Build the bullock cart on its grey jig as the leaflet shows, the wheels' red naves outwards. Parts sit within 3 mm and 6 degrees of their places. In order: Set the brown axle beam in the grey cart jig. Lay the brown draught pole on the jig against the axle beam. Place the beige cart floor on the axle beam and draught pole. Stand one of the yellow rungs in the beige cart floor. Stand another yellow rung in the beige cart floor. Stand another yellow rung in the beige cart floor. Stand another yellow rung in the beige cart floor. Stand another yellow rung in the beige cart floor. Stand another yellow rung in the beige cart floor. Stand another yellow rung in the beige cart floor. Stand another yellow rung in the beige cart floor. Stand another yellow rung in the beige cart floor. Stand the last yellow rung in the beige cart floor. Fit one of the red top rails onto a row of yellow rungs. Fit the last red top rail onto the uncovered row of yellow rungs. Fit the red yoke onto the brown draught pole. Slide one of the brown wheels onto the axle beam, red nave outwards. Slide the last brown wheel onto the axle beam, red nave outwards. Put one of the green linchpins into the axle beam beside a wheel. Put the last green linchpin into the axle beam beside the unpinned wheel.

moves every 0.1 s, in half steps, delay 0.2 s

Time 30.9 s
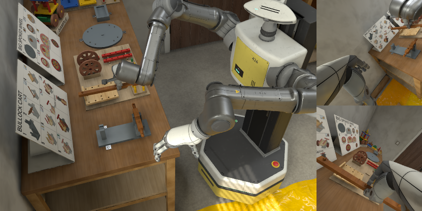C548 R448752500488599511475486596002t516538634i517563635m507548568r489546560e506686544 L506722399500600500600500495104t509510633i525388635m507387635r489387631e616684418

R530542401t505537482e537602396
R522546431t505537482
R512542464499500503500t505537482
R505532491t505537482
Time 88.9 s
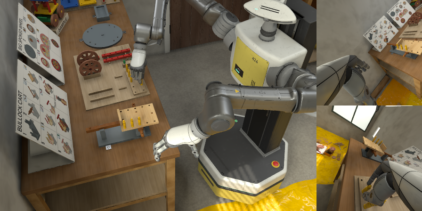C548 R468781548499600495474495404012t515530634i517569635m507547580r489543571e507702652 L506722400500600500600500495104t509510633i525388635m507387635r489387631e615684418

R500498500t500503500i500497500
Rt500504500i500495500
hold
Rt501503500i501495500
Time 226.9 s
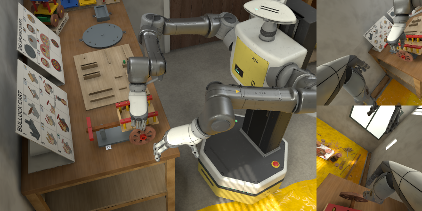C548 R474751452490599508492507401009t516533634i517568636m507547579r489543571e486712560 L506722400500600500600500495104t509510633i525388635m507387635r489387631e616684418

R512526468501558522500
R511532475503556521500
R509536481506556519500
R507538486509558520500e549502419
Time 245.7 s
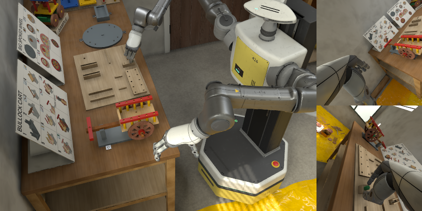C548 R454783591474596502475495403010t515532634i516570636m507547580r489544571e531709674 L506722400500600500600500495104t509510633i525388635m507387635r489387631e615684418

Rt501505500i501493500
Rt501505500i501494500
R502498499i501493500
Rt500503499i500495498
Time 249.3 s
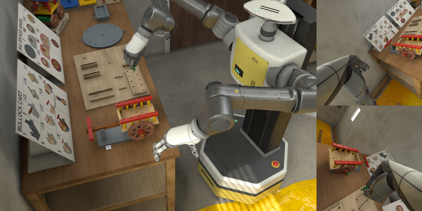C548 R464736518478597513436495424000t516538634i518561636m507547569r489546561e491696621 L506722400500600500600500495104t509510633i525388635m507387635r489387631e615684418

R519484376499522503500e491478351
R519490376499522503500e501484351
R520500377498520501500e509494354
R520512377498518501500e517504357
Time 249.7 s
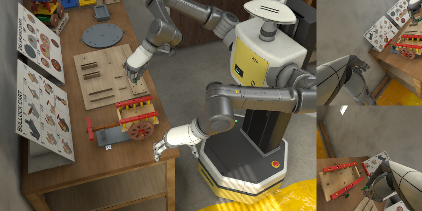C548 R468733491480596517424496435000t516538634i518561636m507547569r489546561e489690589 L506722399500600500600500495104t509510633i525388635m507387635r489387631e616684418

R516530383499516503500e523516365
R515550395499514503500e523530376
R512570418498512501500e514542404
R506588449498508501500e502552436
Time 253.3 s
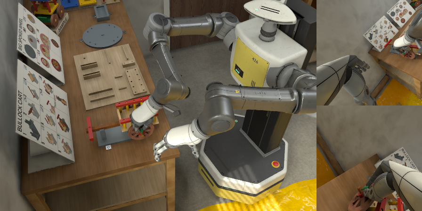C548 R472766459487597521414499450001t516538634i518561636m507548568r489547561e491708551 L506722399500600500600500495104t509510633i525388635m507387635r489387631e616684418

R502516504t503510497
R502514504498500501500t503510497
R502508504t503510497
Rt503510497
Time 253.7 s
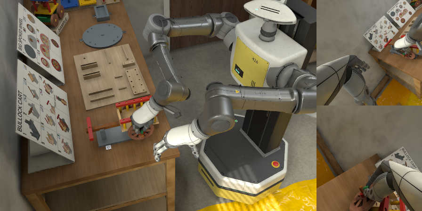C548 R472770459486597520414498450000t516538634i518561636m507548568r489547561e490709551 L506722399500600500600500495104t509510633i525388635m507387635r489387631e616684418

Rt503510497
Rt503509497
Rt503507498i501493498
Rt501502499i500498499
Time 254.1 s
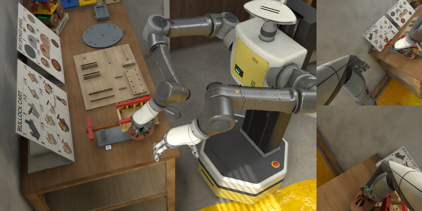C548 R472770459486597520414498450001t516538634i518561636m507548568r489547561e490710551 L506722399500600500600500495104t509510633i525388635m507387635r489387631e616684418

Rt500499500i500501500
hold
Ri500501500
Rt500499500i500501500
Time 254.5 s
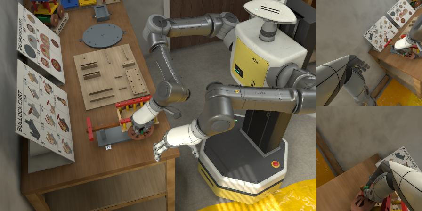C548 R472770459486597520414498450003t516536634i517563636m507548568r489547561e490710551 L506722399500600500600500495104t509510633i525388635m507387635r489387631e616684418

Rt500497500i500503500
Rt499493500i499508499m500500502r500499503
Rt499491500i499510500m500497505r500498506
Ri499508500m500499507r500497507
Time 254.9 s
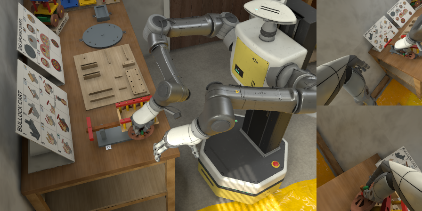C548 R472770459486597520414498450007t516533634i517566636m507548569r489546562e490710551 L506722399500600500600500495104t509510633i525388635m507387635r489387631e616684418

Rt499497500m500500504r500499506
Rm500500502r500499504
Rm500500502r500500503
hold
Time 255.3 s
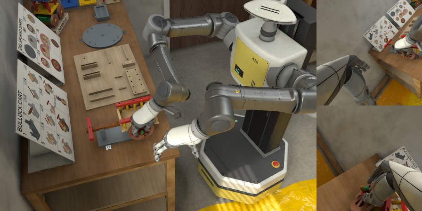C548 R472770459486597520414498450017t515527634i516574636m507547575r489544570e490710551 L506722399500600500600500495104t509510633i525388635m507387635r489387631e616684418

R501496502m500500502
R502486499m499500502
R505472498m499500502e509484491
R510452498497504499500m500500502e513472494
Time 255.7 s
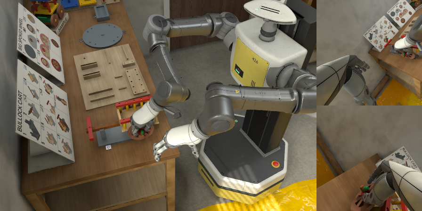C548 R472769459486597520414498450017t515527634i516574636m507546577r489544571e490709551 L506722399500600500600500495104t509510633i525388635m507387635r489387631e616684418

R516434502495508498500m500500502
R526416515491514495500m500501502
R536404532488520492500
R544404550483526490500
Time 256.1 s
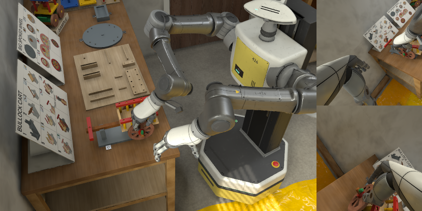C548 R475757459489598517411498455017t515527634i517574636m507546579r489544571e493702552 L506722399500600500600500495104t509510633i525388635m507387635r489387631e616684418

R550414563483528490500e503448551
R552424573483526492500
R554430577486524493500
R545442567489518496500
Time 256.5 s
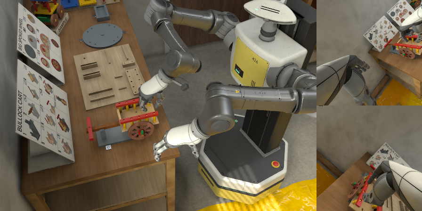C548 R486738470497600505404498472017t515527634i517574636m507547580r489544571e493691563 L506722400500600500600500495104t509510633i525388635m507387635r489387631e616683418

R537454554494512496500
R526466534
R516474521
R509486511
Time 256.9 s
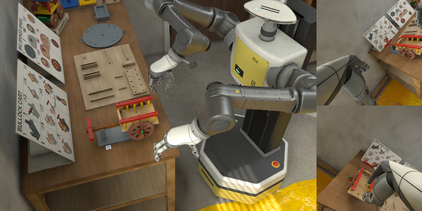C548 R494729481499600499402499482017t515527634i517574636m507547580r489544571e494685573 L506722400500600500600500495104t509510633i525388635m507387635r489387631e616684418

R504494505
hold
hold
hold
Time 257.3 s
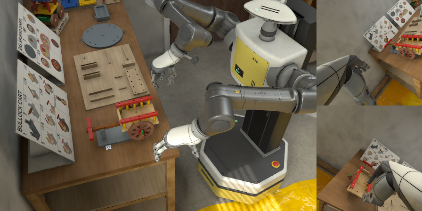C548 R495727482500600500402500482017t515527634i517574636m507547580r489544571e495684573 L506722399500600500600500495104t509510633i525388635m507387635r489387631e616684418

hold
hold
hold
hold
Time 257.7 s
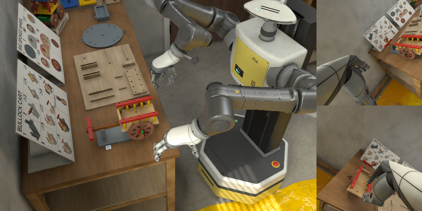C548 R495727482500600500402500482017t515527634i517574636m507547580r489544571e495684573 L506722399500600500600500495104t509510633i525388635m507387635r489387631e616684418

hold
hold
hold
hold
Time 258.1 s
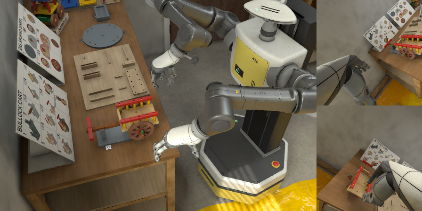C548 R495727482500600500402500482017t515527634i517574636m507547580r489544571e495684573 L506722399500600500600500495104t509510633i525388635m507387635r489387631e616684418

hold
hold
hold
hold
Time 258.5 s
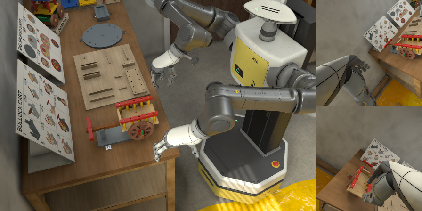C548 R495727482500600500402500482017t515527634i517574636m507547580r489544571e495684573 L506722399500600500600500495104t509510633i525388635m507387635r489387631e616684418

done
